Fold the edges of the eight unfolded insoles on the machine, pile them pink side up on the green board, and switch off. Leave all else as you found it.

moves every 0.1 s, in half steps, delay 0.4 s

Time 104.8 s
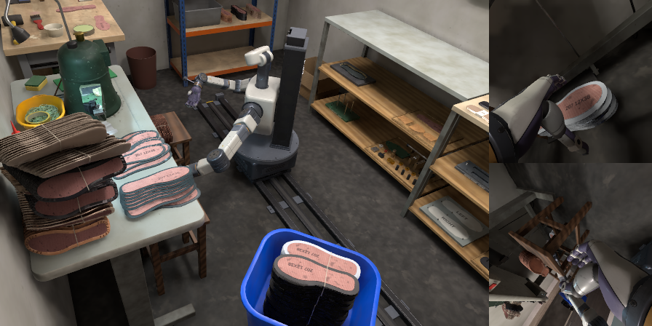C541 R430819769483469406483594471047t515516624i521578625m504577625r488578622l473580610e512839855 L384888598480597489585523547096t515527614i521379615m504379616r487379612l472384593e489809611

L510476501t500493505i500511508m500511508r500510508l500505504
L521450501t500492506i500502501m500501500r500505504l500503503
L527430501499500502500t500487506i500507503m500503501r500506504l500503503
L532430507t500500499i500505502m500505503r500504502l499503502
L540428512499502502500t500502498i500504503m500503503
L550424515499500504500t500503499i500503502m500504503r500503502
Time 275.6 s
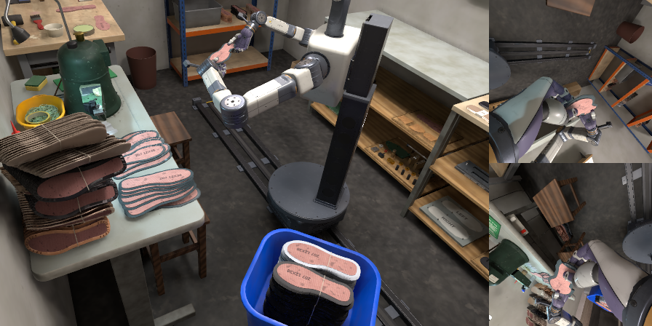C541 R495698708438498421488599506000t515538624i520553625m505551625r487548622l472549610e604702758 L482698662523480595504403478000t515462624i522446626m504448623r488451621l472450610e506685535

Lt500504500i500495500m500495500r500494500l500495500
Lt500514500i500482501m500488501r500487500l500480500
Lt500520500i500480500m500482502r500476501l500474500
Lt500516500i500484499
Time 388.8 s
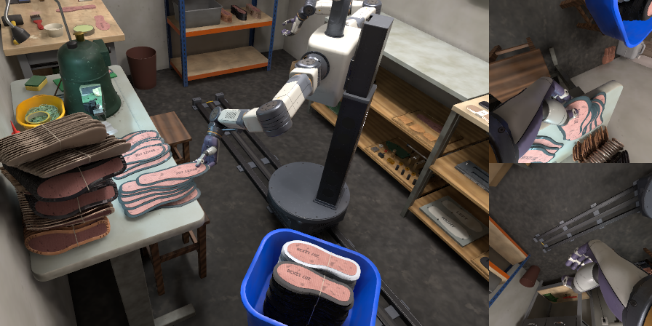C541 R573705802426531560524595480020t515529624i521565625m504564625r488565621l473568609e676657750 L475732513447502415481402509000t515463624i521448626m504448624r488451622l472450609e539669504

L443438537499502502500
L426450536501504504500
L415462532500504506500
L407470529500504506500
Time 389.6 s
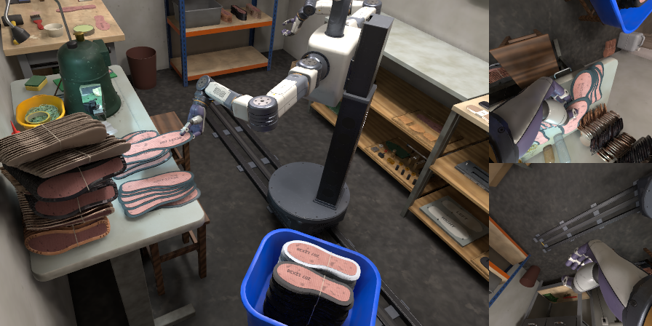C541 R574705802426531560524595480020t515529624i521565625m504564625r488565621l473568609e676657750 L456706527445502416483402509000t515463624i521448626m504448624r488451622l472450609e525669512

L403474528501506504500
L416478524501506504500
L453488513
L486496504
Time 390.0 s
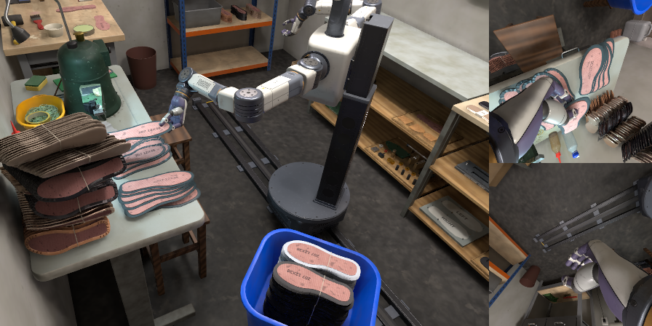C541 R574706802427531560524595480020t515529624i521565625m504564625r488565621l473568609e676657750 L436701532442500418487401509000t515463624i521448626m504448624r488451622l472450609e514666522

L501500498
hold
hold
hold
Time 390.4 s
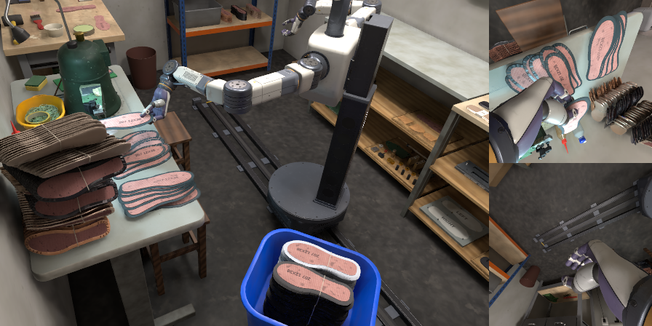C541 R573706802426531560524595480020t515529624i521565625m504564625r488565621l473568609e676657750 L423697537440499420489401509000t515463624i521448626m504448624r488451622l472450609e508666529

hold
hold
hold
hold
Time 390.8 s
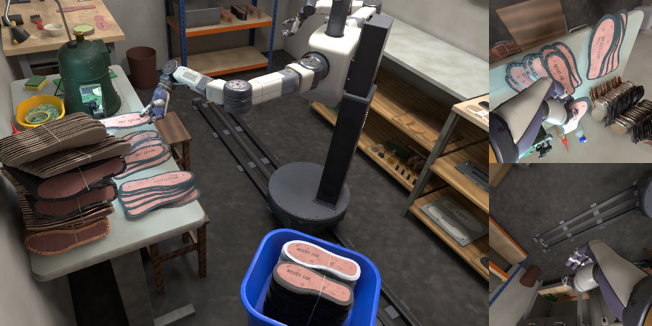C541 R573705802426531560524595480020t515529624i521565625m504564625r488565621l473568609e676657750 L423697536440499420489401509000t515463624i521448626m504448624r488451622l472450609e508666529

hold
hold
hold
hold
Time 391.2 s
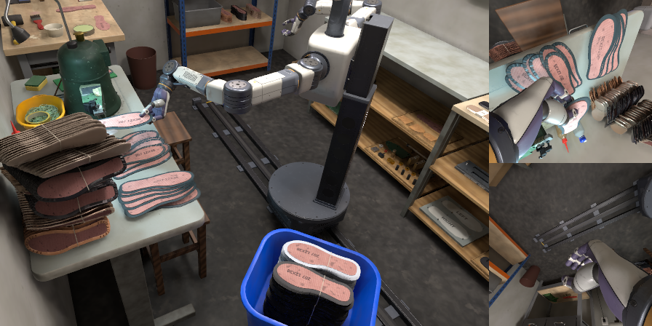C541 R573705802426531560524595480020t515529624i521565625m504564625r488565621l473568609e676657750 L423697536440499420490401509000t515463624i521448626m504448624r488451622l472450609e508666529

hold
hold
hold
hold
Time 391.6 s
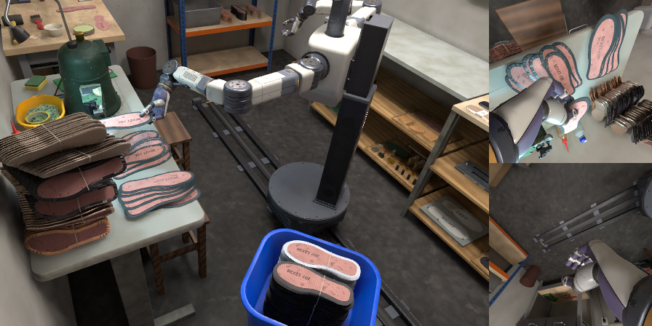C541 R574705802426531560524595480020t515529624i521565625m504564625r488565621l473568609e676657750 L423697536440499420490401509000t515463624i521448626m504448624r488451622l472450609e508666529

hold
hold
hold
hold
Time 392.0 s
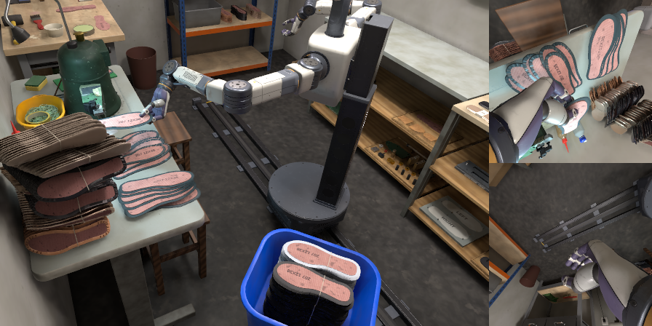C541 R574705802426531560524595480020t515529624i521565625m504564625r488565621l473568609e676657750 L423697536440499420490401509000t515463624i521448626m504448624r488451622l472450609e508666529

hold
hold
hold
hold
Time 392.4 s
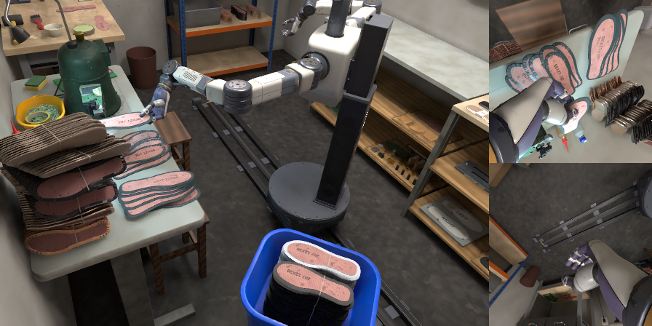C541 R573705802426531560524595480020t515529624i521565625m504564625r488565621l473568609e676657750 L423697536440499420490401509000t515463624i521448626m504448624r488451622l472450609e508666529

hold
hold
hold
Lt501488496i499510496
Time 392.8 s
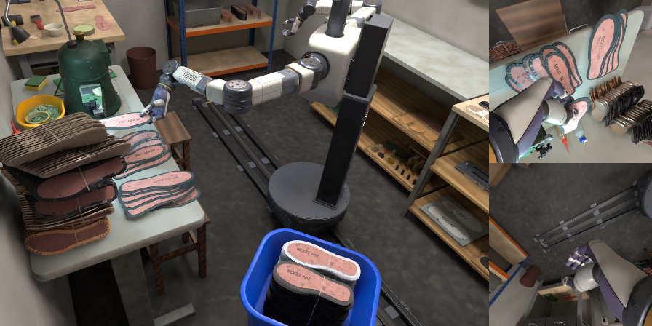C541 R573705802426531560524595480020t515529624i521565625m504564625r488565621l473568609e676657750 L423697536440499420490401509000t515463624i521448626m504448624r488451622l472450609e508666529

hold
hold
hold
hold
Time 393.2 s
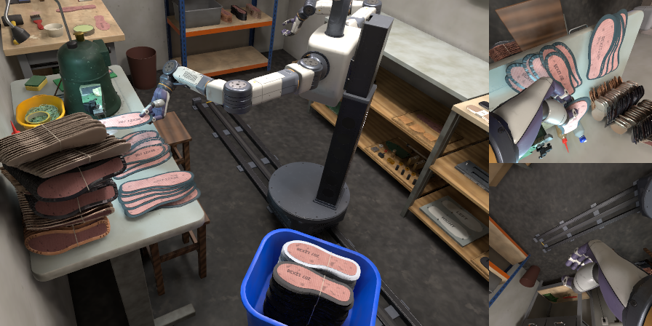C541 R573705802426531560524595480020t515529624i521565625m504564625r488565621l473568609e676657750 L423697536440499420490401509000t515463624i521448626m504448624r488451622l472450609e508666529

hold
hold
hold
L480502504498506506500
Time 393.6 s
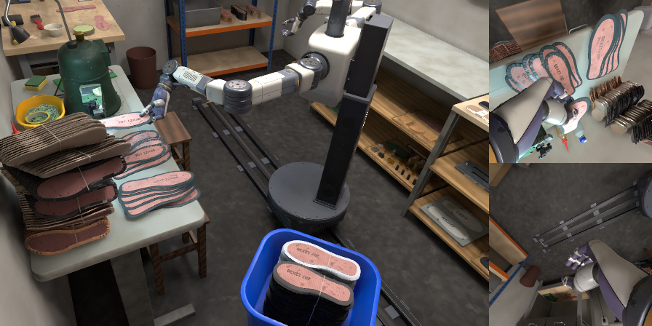C541 R573705802426531560524595480020t515529624i521565625m504564625r488565621l473568609e676657750 L423697536440499420490401509000t515463624i520448626m504448624r488451622l472450609e508666529

L459506507494512511500
L446508509494516513500
L448508509494516513500
L465504515
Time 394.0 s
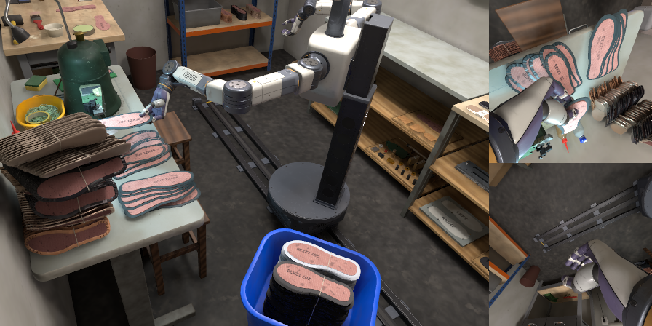C541 R573705802426531560524595480020t515529624i521565625m504564625r488565621l473568609e676657750 L423697536440499420490401509000t515463624i520448626m504448624r488451622l472450609e508666529

L485504520
L496504518
L499508508
L499506504
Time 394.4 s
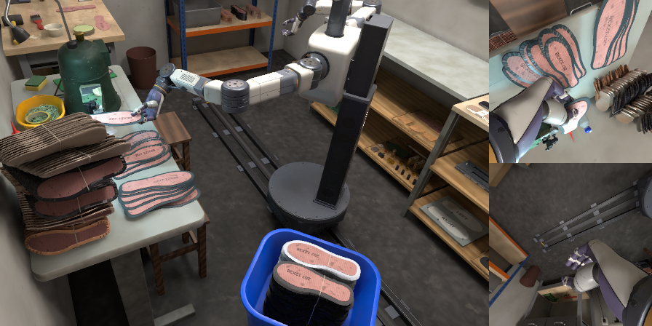C541 R573705802426531560524595480020t515529624i521565625m504564625r488565621l473568609e676657750 L413699538433490426499401514000t515463624i520448626m504448624r488451622l472450609e505667532

L498504506
L499502510
L498500512
L498500512
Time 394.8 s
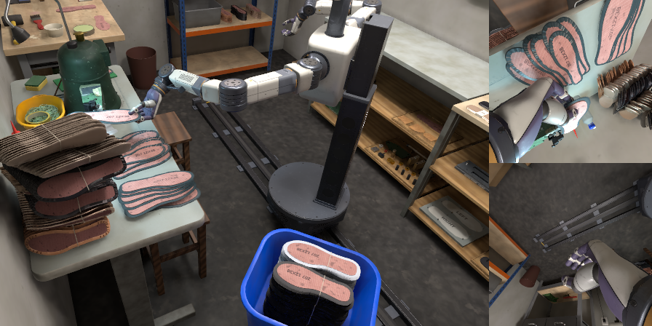C541 R573705802426531560524595480020t515529624i521565625m504564625r488565621l473568609e676657750 L411700541432490427499401514000t515463624i520448626m504448624r488451622l472450609e504668534

L497500509
L497500509
L496500511500502500500
L498500512
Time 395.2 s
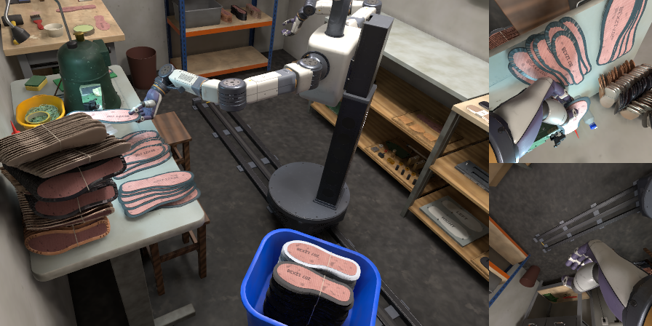C541 R574705802426531560524595480020t515529624i521565625m504564625r488565621l473568609e676657750 L411700543432490427500401514000t515463624i520448626m504448624r488451622l472450609e504668535

L500502513500504500500
L507500509
L514500507
L520500505
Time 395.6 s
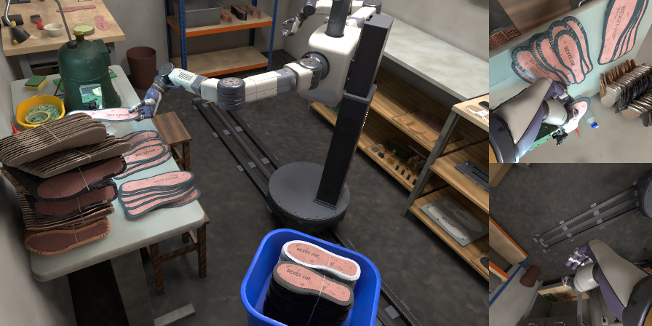C541 R574705802426531560524595480020t515529624i521565625m504564625r488565621l473568609e676657750 L410700545432490427500401514000t515463624i520449625m504448624r488452622l472450609e503668537

L520502503500502500500
L520500503
L520500505
L520500505500502500500
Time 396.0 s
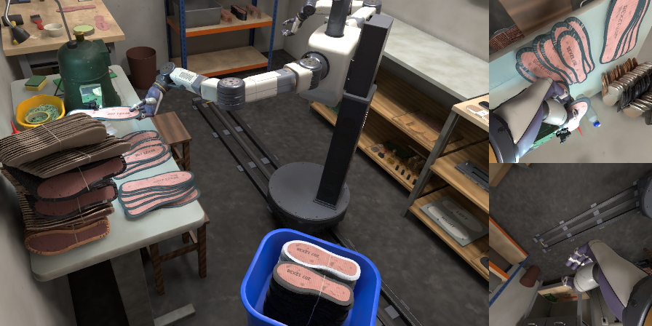C541 R573705802426531560524595480020t515529624i521565625m504564625r488565621l473568609e676657750 L411700547431490428500401514000t515464625i520449625m504448623r488452622l472450609e503668536

L520500503
L522500497500504500500
L522500493500508500500
L520502484500512500500
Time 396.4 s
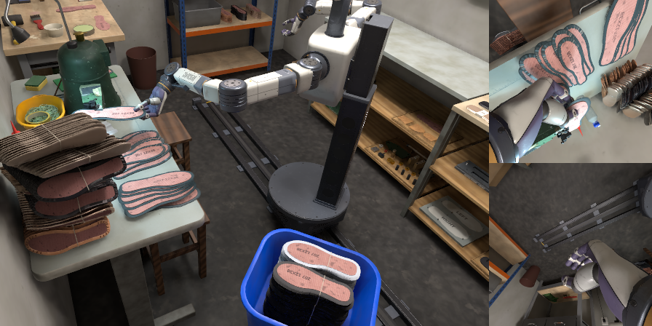C541 R573705802426531560524595480020t515529624i521565625m504564625r488565621l473568609e676657750 L416700548430490429500401514000t515464625i520449625m504448623r488452622l472450609e505668533

L521500478500516500500
L521500471500518500500
L519500469500518500500
L518502462500520500500
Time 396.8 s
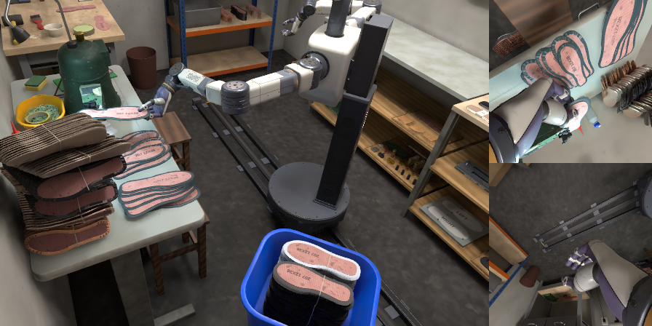C541 R573705802426531560524595480020t515529624i521565625m504564625r488565621l473568609e676657750 L419700547428490431500401514000t515464625i520449625m504448623r488452622l472450609e507668530

L513500456500526500500
L510500448500528500500
L506500445500530500500
L503502444500530500500
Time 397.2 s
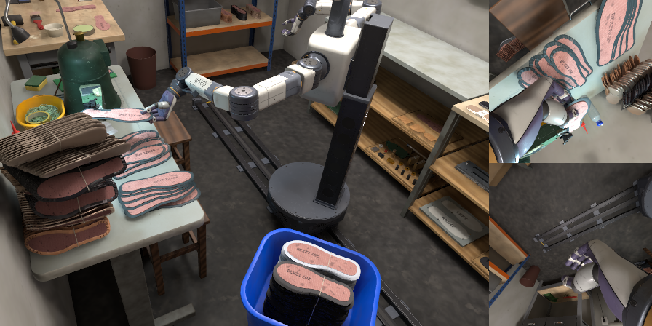C541 R573705802426531560524595480020t515529624i521565625m504564625r488565621l473568609e676657750 L423700543420490440502401514000t515464625i520449625m504448623r488452622l472450609e515668521

L498500446500532500500
L494500445500532500500
L489498445500532500500
L486500444500532500500e549506481
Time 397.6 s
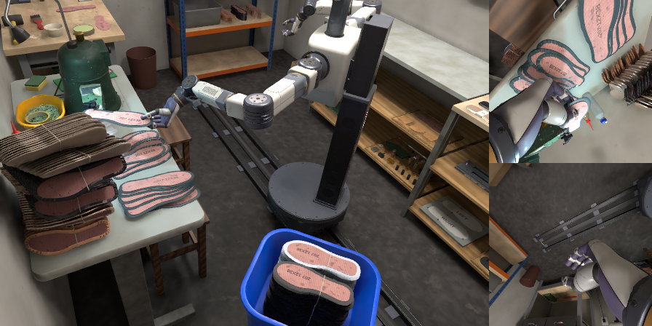C541 R574705802426531560524595480020t515529624i521565625m504564625r488565621l473568609e676657750 L424700532410490458505401513000t515464625i520449625m504448623r488452622l472450609e531668509

L483500445500532500500e539506486
L484502454500526500500e527506490
L486500468500520500500
L487502476500516500500
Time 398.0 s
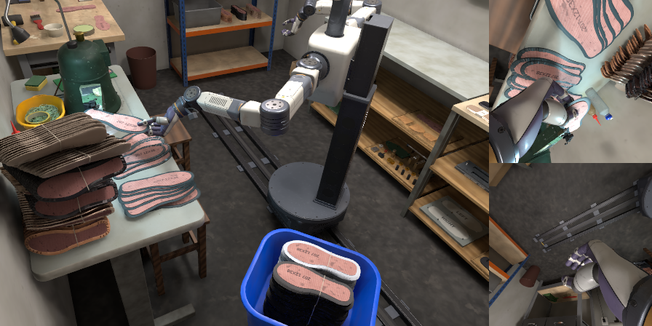C541 R574705802426531560524595480020t515529624i521565625m504564625r488565621l473568609e676657750 L423700524403490476507401512000t515464625i520449625m504448623r488452622l472450609e540668504

L487500476500516500500
L488500479500514500500
L490498480500512500500
L491500484500510500500
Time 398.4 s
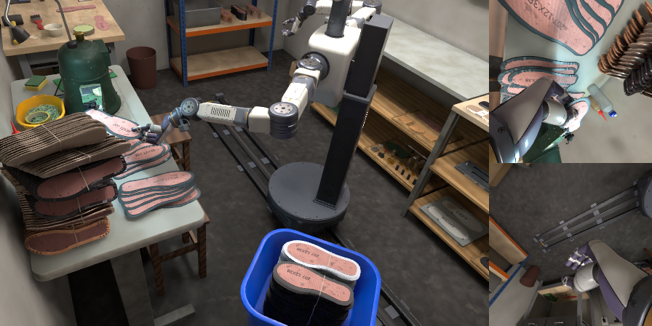C541 R574705802426531560524595480020t515529624i521565625m504564625r488565621l473568609e676657750 L419700515401490496509401510000t515464625i520449625m504448623r488452622l472450609e546669501

L489500483500510500500i500508496r500501500
L488500485500512500500
L488500485500510500500
L489500488500510500500
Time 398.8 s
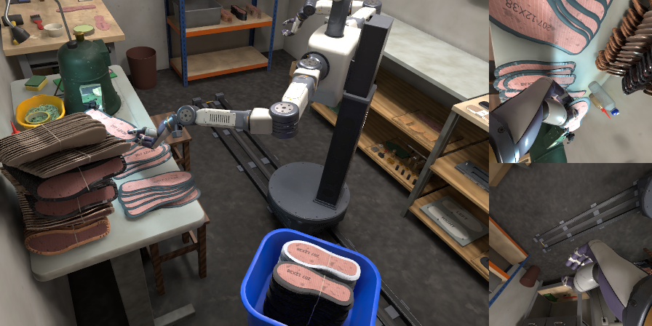C541 R574705802426531560524595480020t515529624i521565625m504564625r488565621l473568609e676657750 L417700511401490505510401509000t515464625i520449625m504448623r488452622l472450609e546668501

L491500488500508500500
L491500488500508500500
L491500488498508499500
L491500488498508499500
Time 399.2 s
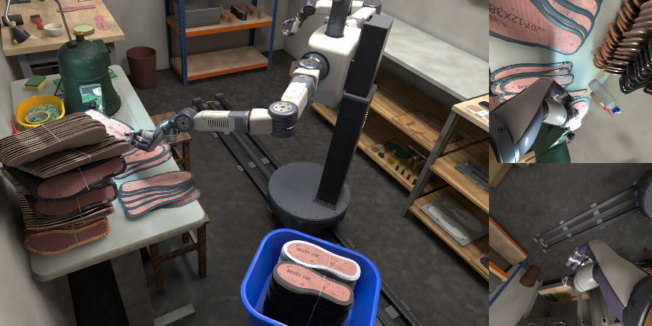C541 R574705802426531560524595480020t515529624i521565625m504564625r488565621l473568609e676657750 L415700509401490512511401508000t515464625i521449625m504448623r488452622l472450609e545668502

L491502490500508500500
L491502490500508500500
L491500490500508500500
L489500488500510500500
